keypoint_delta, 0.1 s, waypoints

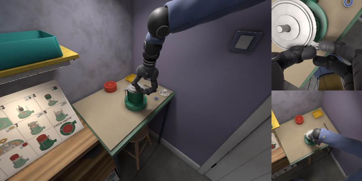R 45 374 493, -10 99 10, 96 12 -24, 0, tips 0 -12 159, 15 13 162, -15 3 156. Base. Head -8 36. Camera 534, 0 59 80, 100 0 0

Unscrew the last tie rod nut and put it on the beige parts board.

R502501499494500496504500505t500508495i500489495m500501500 B500500500 E500500
